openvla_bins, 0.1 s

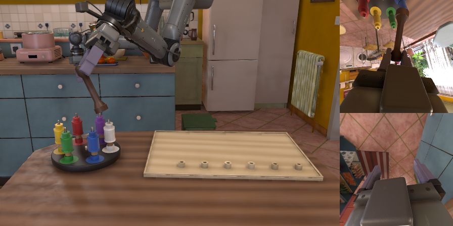R -483 -188 1653, 1 95 32, -28 -30 91, 94. L -218 -109 784, -40 87 -30, 54 -4 -84, 30. Base. Camera 1247, -1 -95 -31

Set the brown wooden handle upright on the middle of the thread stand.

128 128 128 128 128 128 255 127 136 130 130 120 140 53 128 128 128
